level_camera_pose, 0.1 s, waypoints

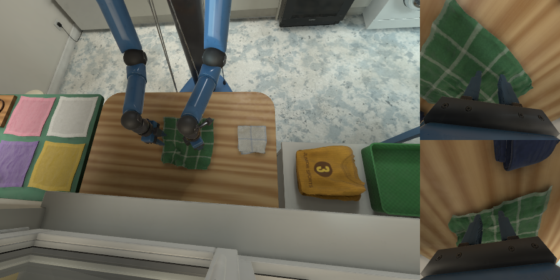R -339 846 299, 18 98 -2, 11 0 99, 36. L -158 844 269, 0 100 0, 47 0 -89, 38. Base. Camera 1028, -11 94 32, 99 12 0
R415711325518598498511500599036 L460711317500600500547500411038 B500500500

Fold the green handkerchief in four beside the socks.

R418712325512599499511500599036 L464712318500600500528501404038
